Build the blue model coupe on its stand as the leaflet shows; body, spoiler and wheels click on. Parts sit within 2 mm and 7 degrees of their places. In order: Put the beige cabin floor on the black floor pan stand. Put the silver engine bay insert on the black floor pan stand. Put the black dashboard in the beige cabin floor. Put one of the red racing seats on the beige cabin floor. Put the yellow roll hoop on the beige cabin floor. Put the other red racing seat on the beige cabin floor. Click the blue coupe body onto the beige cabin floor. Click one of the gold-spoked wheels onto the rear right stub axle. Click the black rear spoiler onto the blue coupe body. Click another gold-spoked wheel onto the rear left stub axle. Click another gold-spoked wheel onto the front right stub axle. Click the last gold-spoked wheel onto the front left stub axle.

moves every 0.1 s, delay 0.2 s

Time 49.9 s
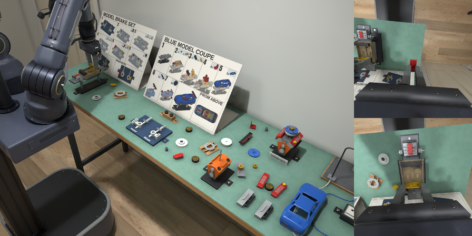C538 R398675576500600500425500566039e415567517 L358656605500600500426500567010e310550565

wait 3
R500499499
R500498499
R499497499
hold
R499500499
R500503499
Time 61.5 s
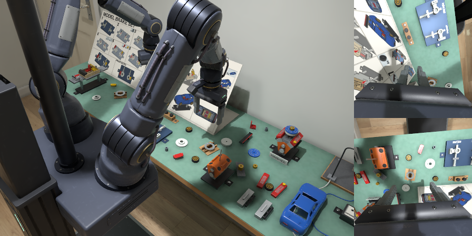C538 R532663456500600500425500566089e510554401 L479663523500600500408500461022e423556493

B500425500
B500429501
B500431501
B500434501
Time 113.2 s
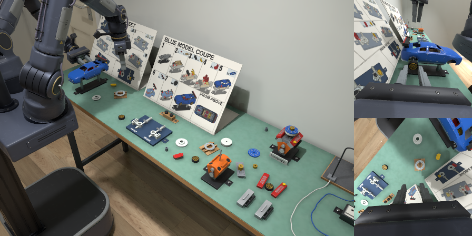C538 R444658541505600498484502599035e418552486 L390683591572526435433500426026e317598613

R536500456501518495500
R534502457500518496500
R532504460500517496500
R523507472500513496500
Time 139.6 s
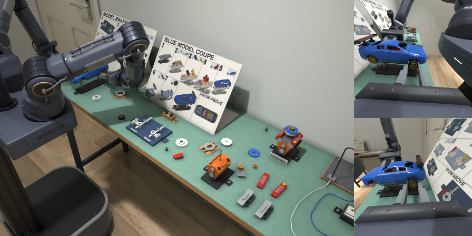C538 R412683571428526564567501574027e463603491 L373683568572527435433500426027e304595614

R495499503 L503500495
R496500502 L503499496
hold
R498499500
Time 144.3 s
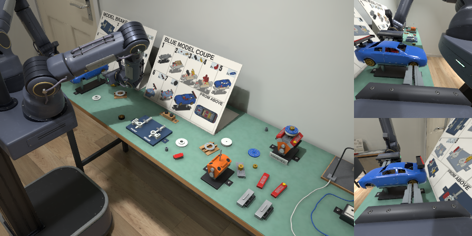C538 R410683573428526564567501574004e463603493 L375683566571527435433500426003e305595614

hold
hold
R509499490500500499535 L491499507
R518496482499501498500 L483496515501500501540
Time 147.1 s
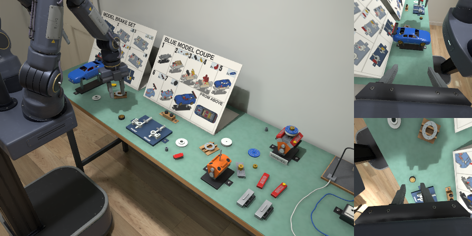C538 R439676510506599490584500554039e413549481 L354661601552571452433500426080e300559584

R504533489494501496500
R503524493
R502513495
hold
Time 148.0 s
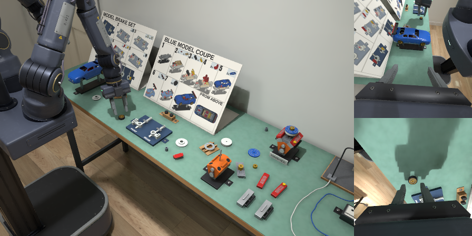C538 R441692505514597478586500551039e414560510 L354661601552571452433500426080e300559584

R501512496
R501510497
R500505498
hold
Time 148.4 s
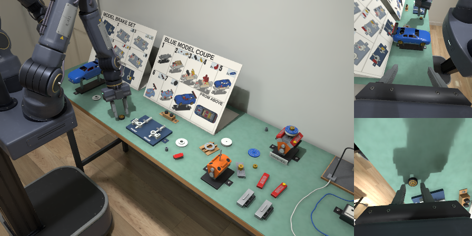C538 R442696504513597478586500551039e416563514 L354661601552571452433500426080e300559584

R500500499
R500500499500500500477
hold
hold
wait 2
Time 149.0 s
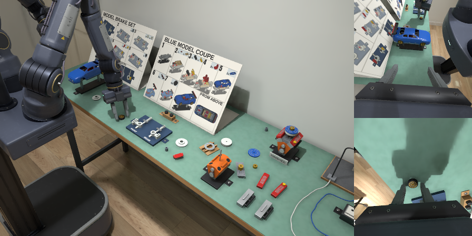C538 R442698504513597478586500551039e417565515 L354661601552571452433500426080e300559584

hold
hold
hold
R498486502
R496473505501500501500e491477469
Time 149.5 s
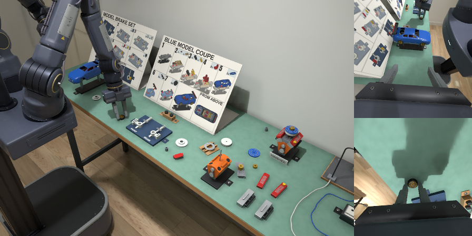C538 R442698504513597478586500551027e417565515 L354661601552571452433500426080e300559584

R493465508505499503500e497471448
R492464509510498507500e503472433
R491466509514497509500e506478428
R491471508515497510500e505487434
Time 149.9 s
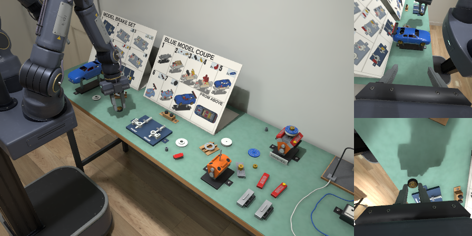C538 R440688506512597481585500552027e414557503 L354661601552571452433500426080e300559584

R490472509515497511500e502493440
R489474510515497511500
R487478513515496511500
R485482514515496511500
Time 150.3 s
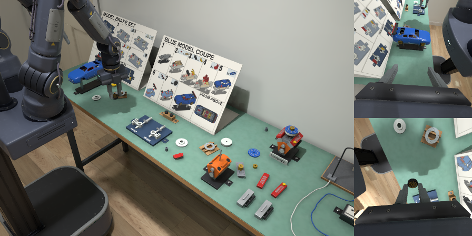C538 R436674511496600504583501556027e416550475 L354661601552571452433500426080e300559584

R482487516515497511500
R479491519515497511500
R477497520515497512500
R477500521515497512500
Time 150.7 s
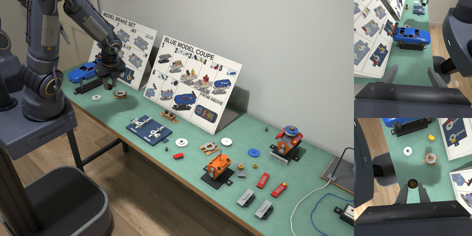C538 R429667517480595525580501560027e414549463 L354661601552571452433500426080e300559584

R476502522514496512500
R474502522514496512500
R474503522515496512500
R476503520514497512500
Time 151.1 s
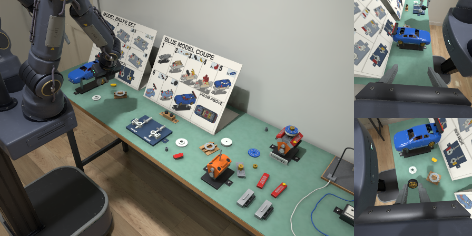C538 R419667527463583542576501565027e420551465 L354661601552571452433500426080e300559584

R477506518514497512500
R480508516514497512500
R483512514514497513500
R486515512514497513500
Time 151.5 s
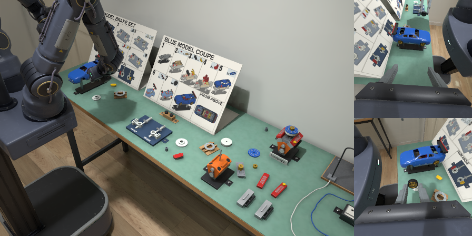C538 R409669535448565555573501568027e432558472 L354661601552571452433500426080e300559584

R487520509514497513500
R489522508513497512500
R486521510512497512500
R481518514510497510500
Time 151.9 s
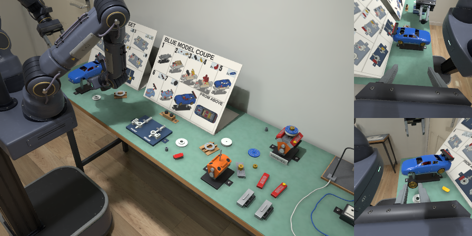C538 R404677541435543563570500572027e450575479 L354661601552571452433500426080e300559584

R481511515506498506500
R483504514
R489500508
hold
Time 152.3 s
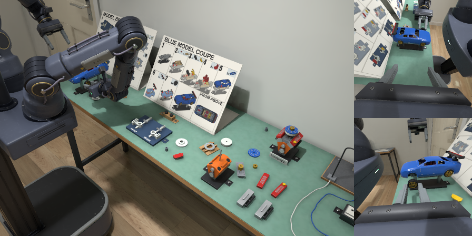C538 R397683547428526565567500574027e462596485 L354661601552571452433500426080e300559584

hold
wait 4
R499499500
R497499501
R496498503
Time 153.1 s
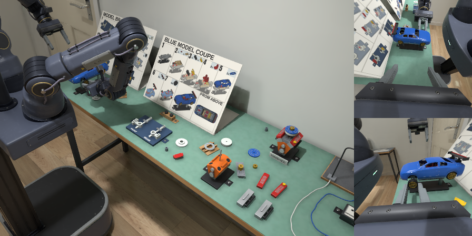C538 R395683548428527565567500574027e462598486 L354661601552571452433500426080e300559584

R495498503
R495499503
R495500503
R495500504
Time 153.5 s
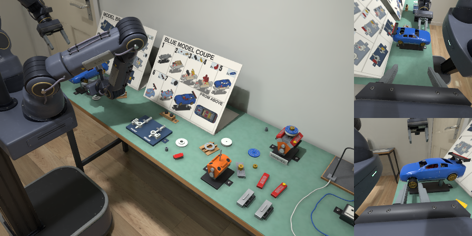C538 R394683549428527565567500574027e462598487 L354661601552571452433500426080e300559584

R495499503
R495499503
R495499503
hold
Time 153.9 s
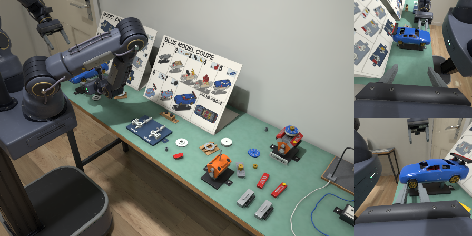C538 R392683551428527565567500574027e462599488 L354661601552571452433500426080e300559584

hold
hold
R499500500500500500510
R499500500500500500506
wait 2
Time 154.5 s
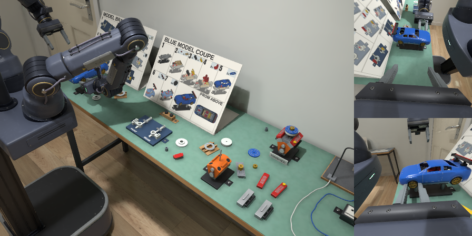C538 R391683552428527565567500574027e462599489 L354661601552571452433500426080e300559584

hold
hold
R500499499
R502500498
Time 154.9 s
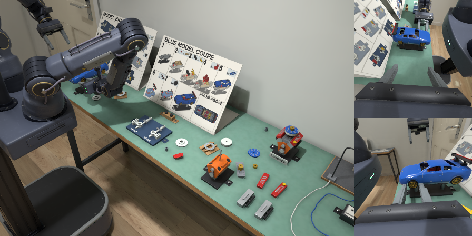C538 R391683552428527565567500574033e462599489 L354661601552571452433500426080e300559584

R503501496
R504502496
R502501497
hold
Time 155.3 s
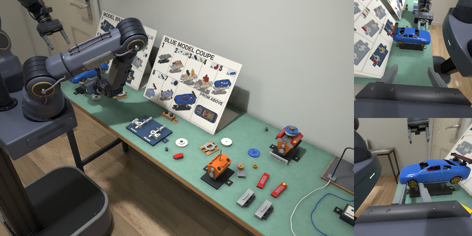C538 R391683551428527565567500574033e462599489 L354661601552571452433500426080e300559584

R499499499500500500474
hold
hold
hold
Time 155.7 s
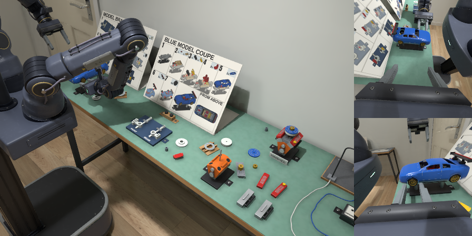C538 R392683551428527565567500574033e463599488 L354661601552571452433500426080e300559584

R500500499
hold
hold
R498499500
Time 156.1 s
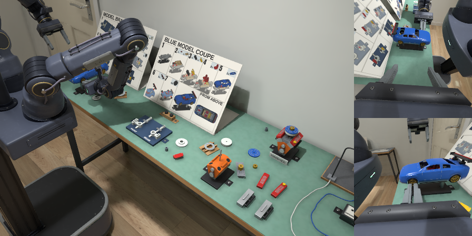C538 R392683551428527565567500574004e462599488 L354661601552571452433500426080e300559584

R497499502
R496500503
R495500503
R495499503
R493498504
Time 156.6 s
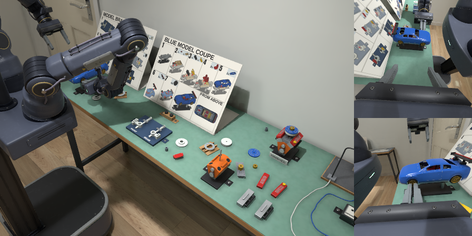C538 R391683552428527565567500574004e463600489 L354661601552571452433500426080e300559584

R493499504
R492499504
R494499503
R496498501
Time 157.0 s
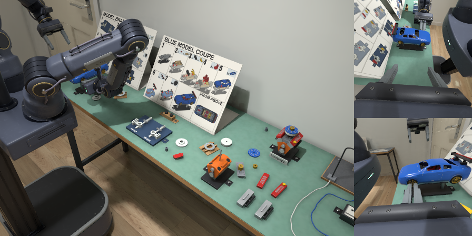C538 R391683552429527565567500574004e463600489 L354661601552571452433500426080e300559584

R498498500
R499499498
R501499497
hold
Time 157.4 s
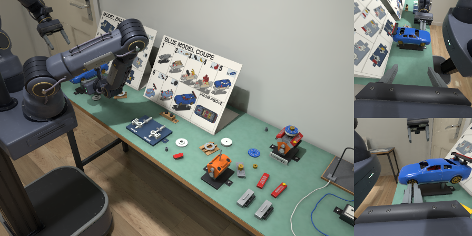C538 R391683552429527565567500574004e463600489 L354661601552571452433500426080e300559584

hold
hold
R510498490500500499540
R520493482499500498540
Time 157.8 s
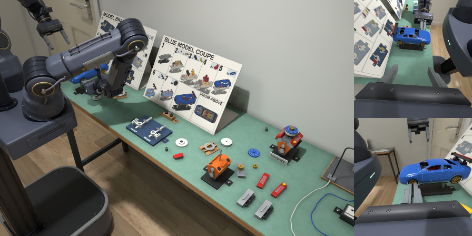C538 R391683551428527565567500574004e463599489 L354661601552571452433500426080e300559584

R523477481496500496540
R521463485494500493540
R526461484492500490540
R534469481491500490540
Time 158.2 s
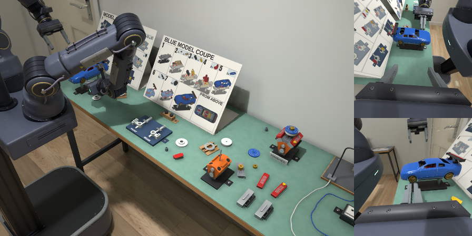C538 R398679546429530564567500574011e460590484 L354661601552571452433500426080e300559584

R543478477490499490540
R547485475491499490500
R550490474491500490500
R550493473491500491500
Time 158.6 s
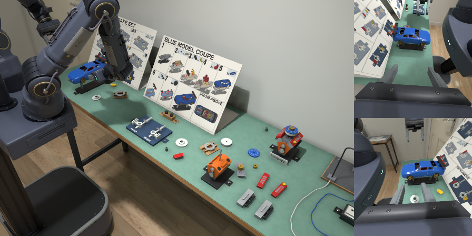C538 R412666538435548559567500574044e442566474 L354661601552571452433500426080e300559584

R548494474492500491500
R544494476493500492500
R536495481494500493500
R524497486495499495500
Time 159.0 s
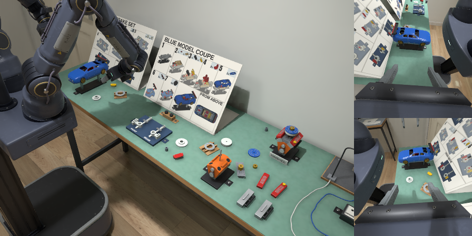C538 R432662528443563552567500574080e434559468 L354661601552571452433500426080e300559584

R511499493
hold
hold
R500499500
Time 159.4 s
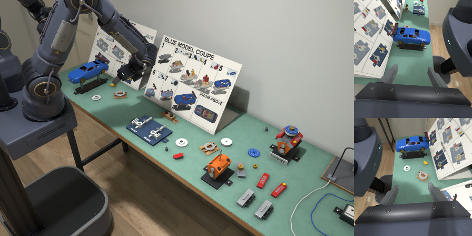C538 R444661522447571547567500574080e433558467 L354661601552571452433500426080e300559584

hold
hold
hold
hold
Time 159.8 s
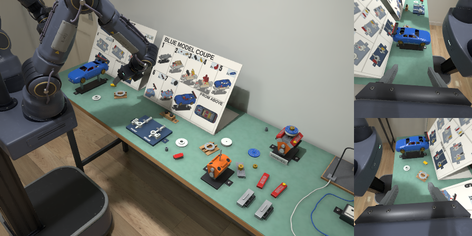C538 R444661522447571547567500575080e433559467 L354661601552571452433500426080e300559584

hold
hold
hold
hold
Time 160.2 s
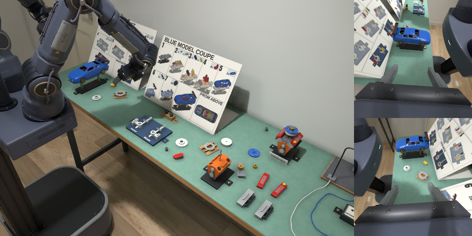C538 R444661522447571547567500575080e433559467 L354661601552571452433500426080e300559584

hold
hold
hold
hold
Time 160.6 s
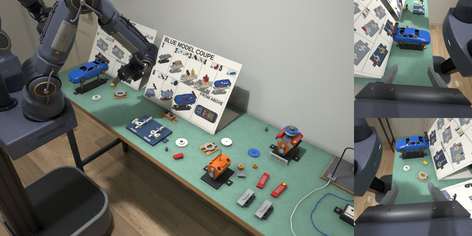C538 R444661522447571547567500575080e433559467 L354661601552571452433500426080e300559584

done
